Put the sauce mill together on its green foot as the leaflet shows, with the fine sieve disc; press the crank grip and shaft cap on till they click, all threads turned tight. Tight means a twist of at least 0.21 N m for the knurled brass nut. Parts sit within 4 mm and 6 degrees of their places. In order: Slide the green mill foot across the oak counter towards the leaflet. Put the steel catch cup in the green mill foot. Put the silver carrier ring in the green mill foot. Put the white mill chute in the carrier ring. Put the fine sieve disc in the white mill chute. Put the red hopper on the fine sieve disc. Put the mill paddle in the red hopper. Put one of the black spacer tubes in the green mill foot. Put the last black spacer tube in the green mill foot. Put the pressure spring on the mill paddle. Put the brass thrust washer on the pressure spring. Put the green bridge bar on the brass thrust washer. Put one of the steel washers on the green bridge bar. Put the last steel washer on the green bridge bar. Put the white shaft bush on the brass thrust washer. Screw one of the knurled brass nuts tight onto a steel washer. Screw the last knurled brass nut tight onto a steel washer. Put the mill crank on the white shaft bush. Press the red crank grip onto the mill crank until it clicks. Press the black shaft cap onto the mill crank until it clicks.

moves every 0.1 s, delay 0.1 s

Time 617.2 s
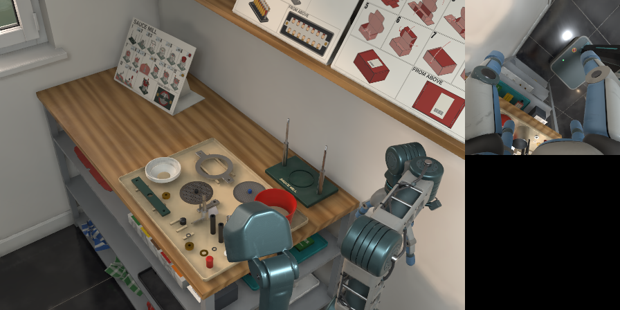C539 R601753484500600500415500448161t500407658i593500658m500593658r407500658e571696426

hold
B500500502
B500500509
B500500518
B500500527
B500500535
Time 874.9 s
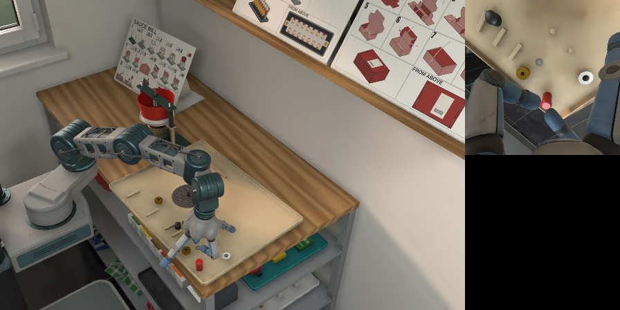C539 R476799511486599503559511420015t500484627i624500638m500517627r376500638e431730551

R485502483502508508500e510474481
R484501485501508508500e508472480
R487499487498508507500e507471484
R493501491496507505500e506473487
R503500497493506502500e504473493
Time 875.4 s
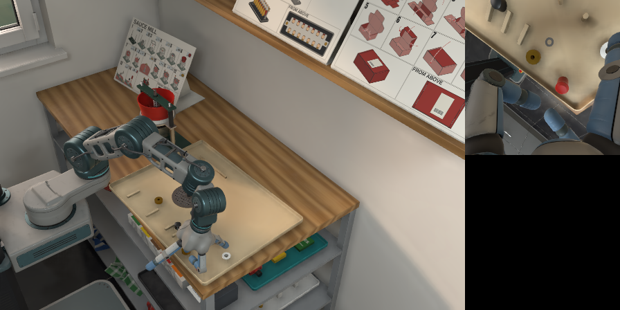C539 R469799502473596508545519413015t500484627i624500638m500517627r376500638e435716541

R511499502491505498500e502474497
R517499507490503495500e499476501
R519498512492501493500e496477502
R517497515495499492500e492479501
R514495518498497492500e488480499
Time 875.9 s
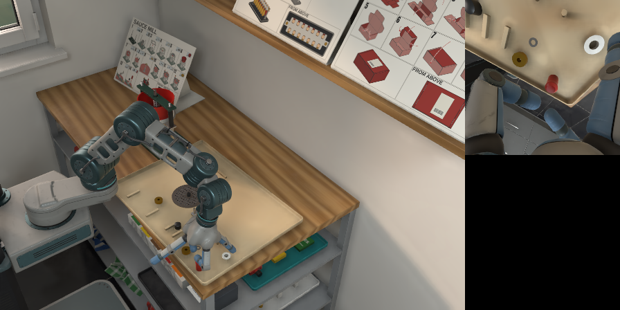C539 R475799504477597495538504408015t500484627i624500638m500517627r376500638e436703540

R510495519500496492500e485483497
R506496520502495493500e483484496
R501496520503494493500e482486495
R498496520503495494500e481488494
R496497518504495495500e482490493
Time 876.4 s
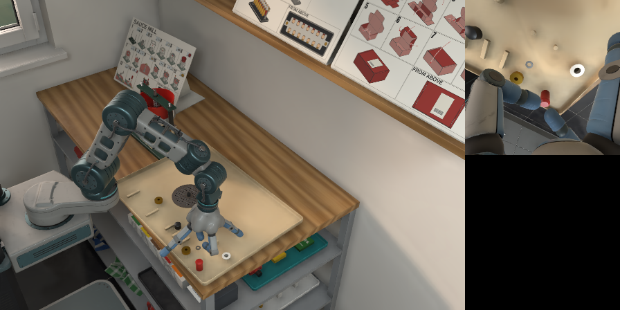C539 R479797514490599493545498411015t500484627i624500638m500517627r376500638e429694539

R494498516504496496500e483492493
R493499515504497496500e484494493
R493499513503497497500e486495494
R494499510503497498500e489496495
R495499507e492497496
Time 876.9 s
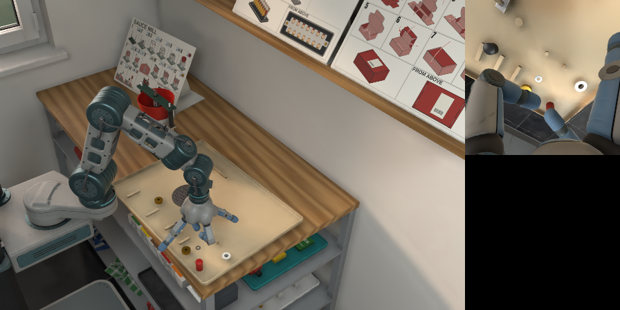C539 R477796522498600497551499414015t500484627i624500638m500517627r376500638e420690536

R497500504502499499500
R498500502
hold
hold
hold
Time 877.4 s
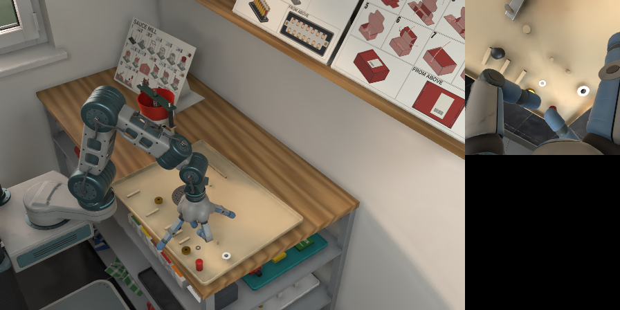C539 R475796525500600500553500415015t500484627i624500638m500517627r376500638e417689535

R501506500500494500500
R500513500500488500500
R500518500500484500500
R500519499500483500500
R500519500500482500500
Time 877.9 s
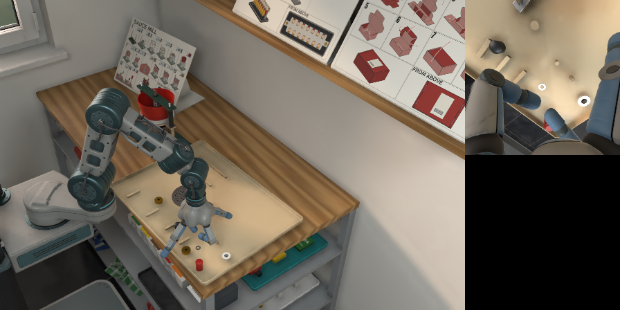C539 R475802525500600500567500426015t500484627i624500638m500517627r376500638e420690534

R500519500500482500500
R500518500500483500500
R499517500500485499500
R499516500500490499500
R500515500500494500500
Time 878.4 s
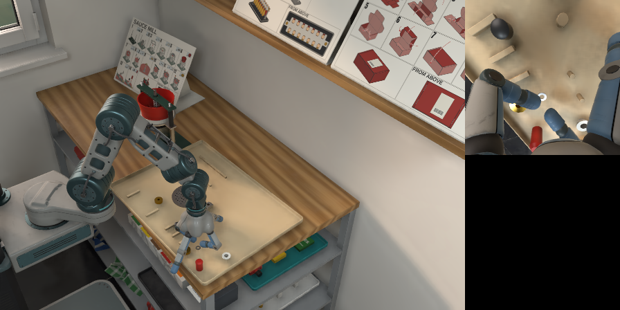C539 R475811525500600500586500449015t500484627i624500638m500517627r376500638e427693532

R500513500500497500500
R500510500i499500501
R500510501i498500502
R500511502i498500502
Ri497500503
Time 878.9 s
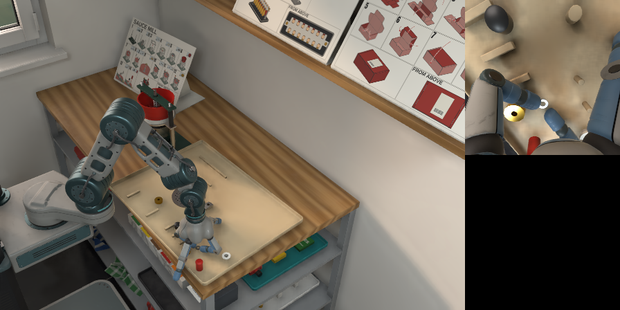C539 R475816524502600503588500452014t500484627i628500634m500517627r376500638e430695530

R500508502i496500504
Rt500498502m500501502
Rt500498503m500501503
Rt500503503i494500506m500497503
Rt500503502i495500505m500497502
Rt500503502m500497502
Rt500503502m500497502
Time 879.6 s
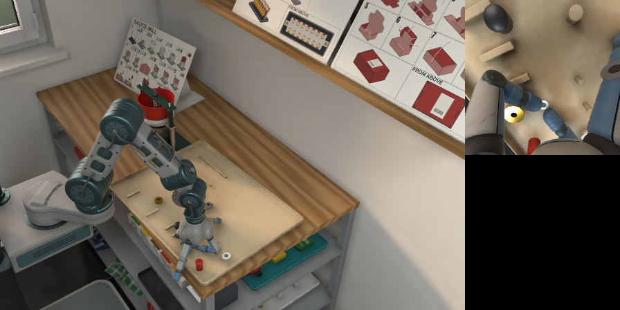C539 R475816524502600503588499452007t500487626i629500633m500514626r376500638e430695529

Rt500499501m500500501
Rt500501500i493500506m500498499r503500502
Rt500501498m500496497r507500506
Ri493500507
Ri492500508r507500505
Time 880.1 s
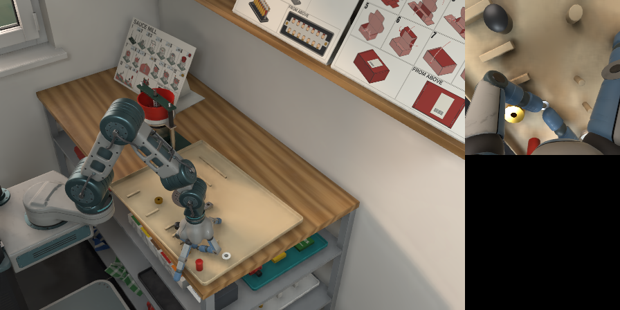C539 R475816524503600503588499453007t500488626i628500634m500513626r379500640e430695529

Rr507500505
Rt500502500i494500506r507500505
Ri493500507r507500505
R499506502r507500505
R500505502
R500505502r507500505
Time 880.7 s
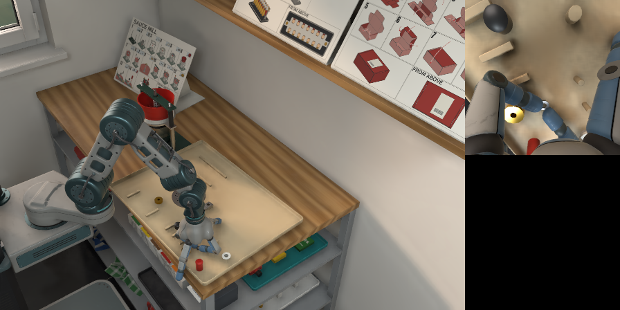C539 R475816524503600504588499453007t500487626i628500634m500513626r388500647e430695529

R500504502
R500503502
Rr507500505
Rt500503498m500496497
Rr505500503
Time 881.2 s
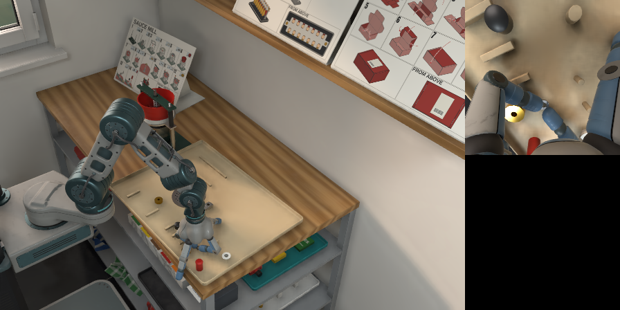C539 R475816524502600503588500453007t500487626i628500634m500513626r388500648e430695529

Rr503500502
hold
hold
R500503502
R500502502
R500500502
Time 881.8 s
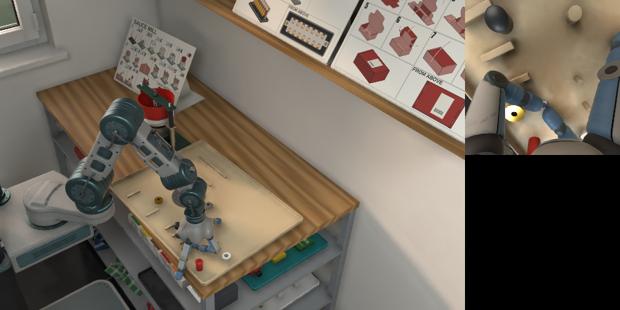C539 R475816524502600503588500452007t500488627i628500634m500513626r387500648e430694529

R500498502
R500496502
R500494501i493500507
R500492500i493500507
R500490500i493500506
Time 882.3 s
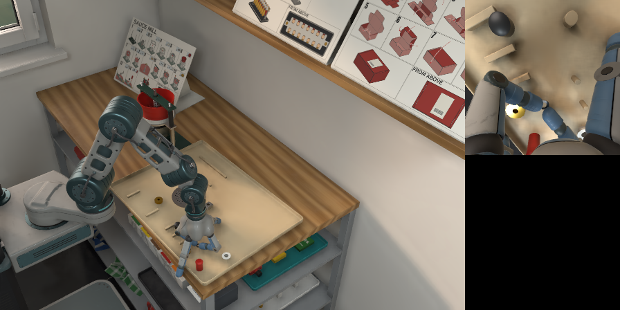C539 R475814525501600501588500452007t500488627i622500640m500513626r390500650e429694531

R500488501i492500506
R500487501i493500506
R500488500i493500505
R500491499i493500505m500496497
R500495500
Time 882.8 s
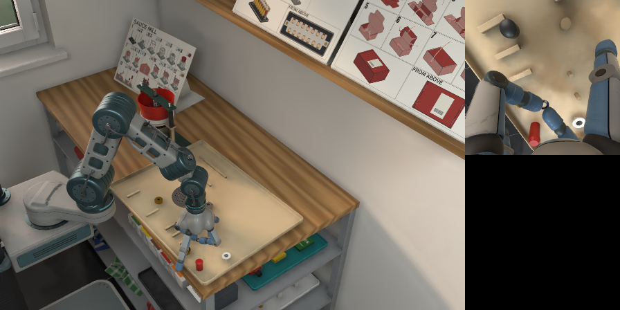C539 R475807525500600500588500453007t500488627i612500648m500513626r391500650e425692532

R500498500i494500503
hold
Ri496500502
R500498500i494500503
R499487502500499500500i493500504
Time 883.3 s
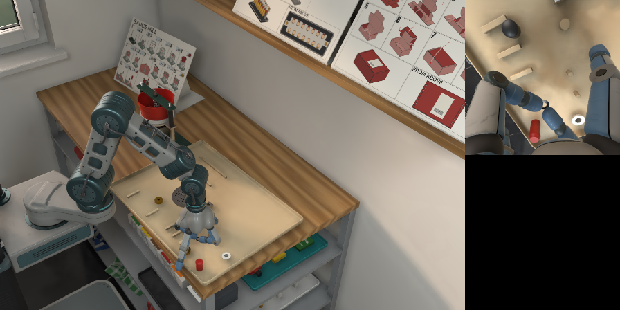C539 R475806525500600500588500452007t500488627i605500652m500513627r391500650e424691532

R496475507500498500500
R488471520500493500500
R479473533500489500500
R474477541500486501500e463493513
R472480544500485501500
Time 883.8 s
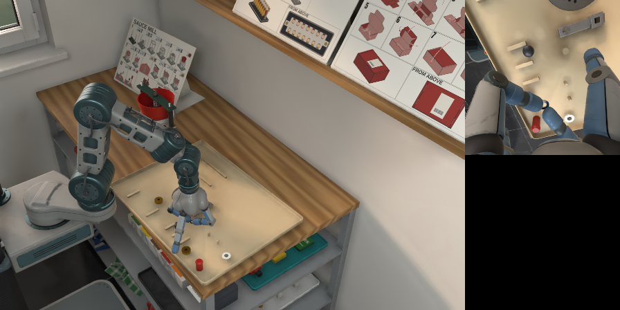C539 R469794535501600500593499463007t500488626i598500656m500513627r391500650e412687537

R472482544500485501500
R473483545500485501500
R472483545501485501500
R472483544501485501500
R473483544500485501500
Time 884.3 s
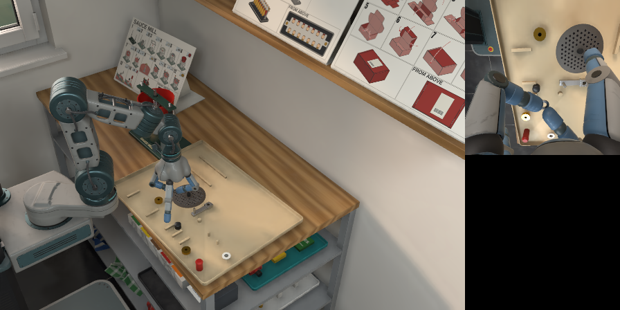C539 R454784558500600500600500490007t500488626i598500656m500513627r391500650e393687542

R474483546500484501500
R475482547500484501500
R476482546500485501500
R477482547501485501500
R478482548501484501500
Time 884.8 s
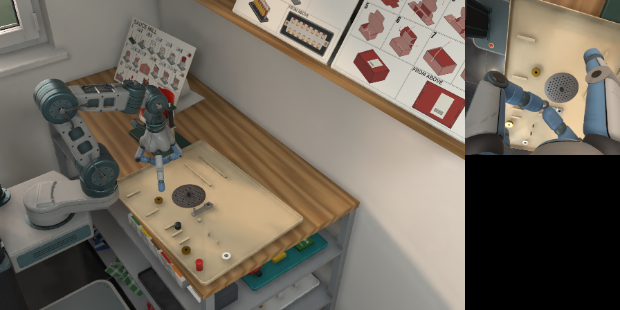C539 R441775582500600499598500518007t500488626i598500656m500513627r391500650e384689543

R479482548500484501500
R481483548500485501500
R482483549500485501500
R483482549501484500500
R484482550501484500500
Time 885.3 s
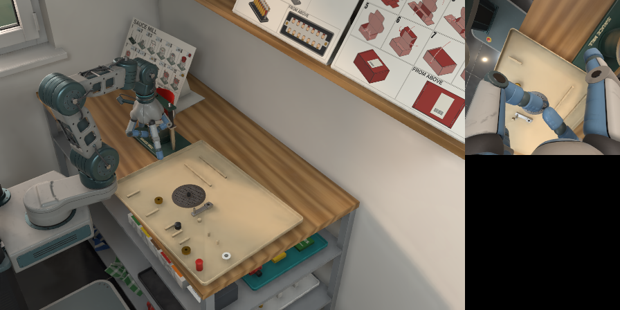C539 R430765608499600499589501545007t500488626i598500656m500513627r391500650e386688551

R486483550500485500500
R488483550500485501500
R488483551501485501500
R489483550501485500500
R490483551501485500500
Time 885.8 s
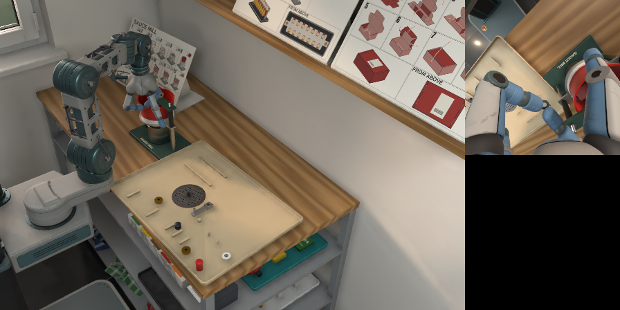C539 R423756634499600499573501568007t500488626i598500656m500513627r391500650e392686568

R491483551501485500500
R493483549500485500500
R494487540500488500500
R496491530501491499500e494504530
R497492524501493499500e478502530
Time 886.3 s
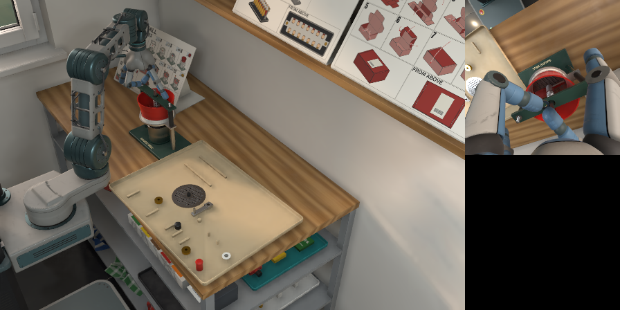C539 R419748659499600498553502584007t500488626i598500656m500513627r391500650e395689591

R495491522501494500500e478504530
R493490531501491500500e492509533
R494489542501488500500
R496501542500488500500
R495521533500490500500
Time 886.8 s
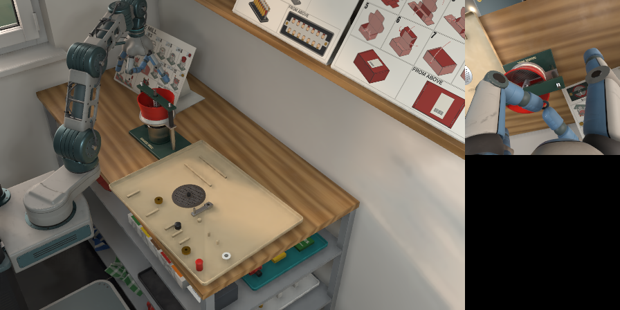C539 R416743676499600500538501592007t500488626i598500656m500513627r391500650e389693609

R497529519501494500500
R500527506501498500500
R502521501e502507505
R501516500e505511506
R500511498e505509503
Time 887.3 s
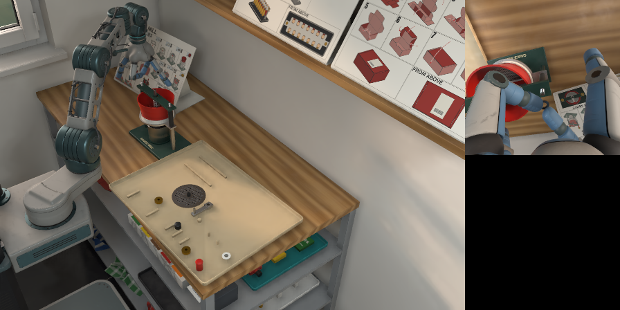C539 R415755683499600500531501595007t500488626i598500656m500513627r391500650e390699618

Re501503501
hold
hold
R500501499
R500503499
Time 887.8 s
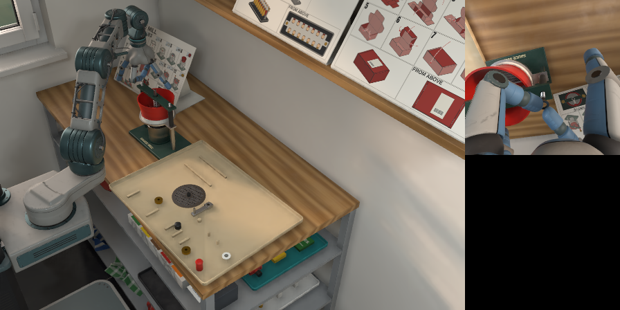C539 R415757683499600500531501595007t500488626i598500656m500513627r391500650e391701619

R500505500
R500506500
R500506499
R500506499
R500507499
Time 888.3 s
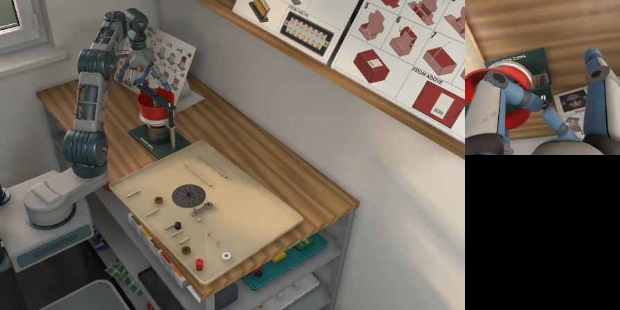C539 R415760682499600500531501595007t500488626i598500656m500513627r391500650e392704619

R500506500
R500504500
hold
hold
R500500500m500495495
hold
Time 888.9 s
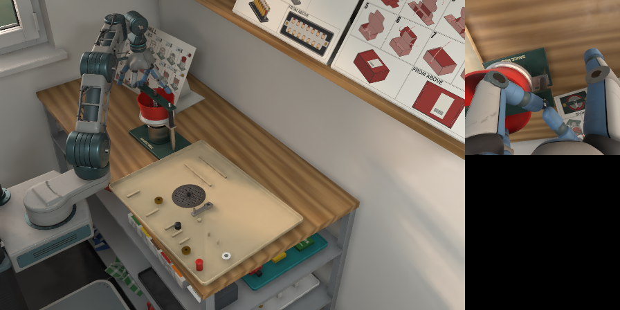C539 R415762682499600500531501595007t500488626i598500656m500513627r391500650e394706620

Rt500502499m500496497
Rt500501499m500499499
Rt500499500m500501500
Rt500497500m500503500
Rt500497500
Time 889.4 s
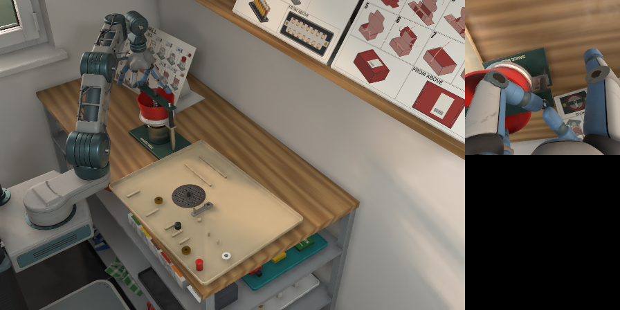C539 R414762683499600500531501595007t500488627i598500656m500513627r391500650e394706620

Rt500497500i511500494r494500496
Ri515500491m500501501r493500495
Rt500499501i515500491m500501501
Rt500499501i514500490r494500495
Ri513500490r494500495
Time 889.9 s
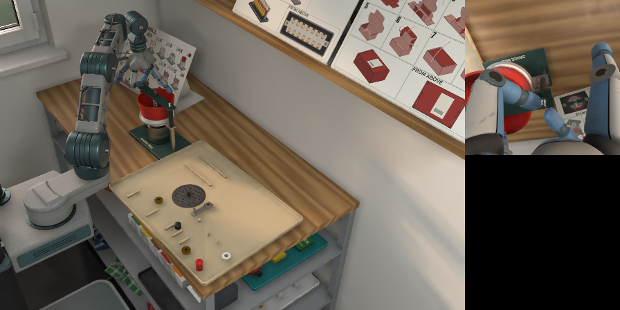C539 R414762683499600500531501595013t500484627i610500649m500516627r385500646e394706620

Ri510500492r494500495
R500499500t500494500m500506500r495500495
R501493500t500492500i503500497m500508500r496500496
R501486500
R499482500
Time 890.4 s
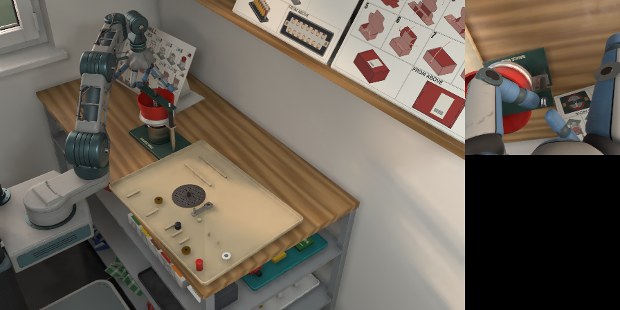C539 R415761683499600500531501595023t500479627i623500639m500520627r378500640e393705620

R499481500
R500479499
R500476498
R502475497e499497498
R505476493500501499500
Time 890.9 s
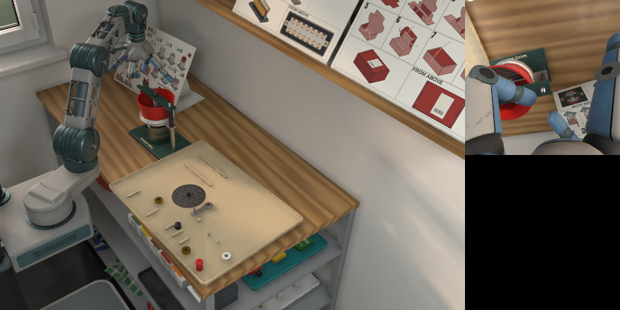C539 R414751682499600500531501595030t500475628i624500638m500524627r376500638e389698617

R511485478500505500500
R520495460500508500500
R525504451500509500500
R525511451499509500500
R523515453499509500500e496489466
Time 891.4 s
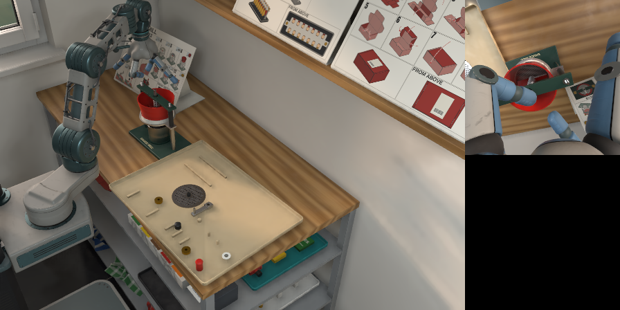C539 R422745668500600500540500591030t500475628i624500638m500524627r376500638e389692605

R524515452500510500500e495492469
R523514452500510500500e496494471
R524515452500509501500e498495473
R524515452499509500500
R523515452499509500500
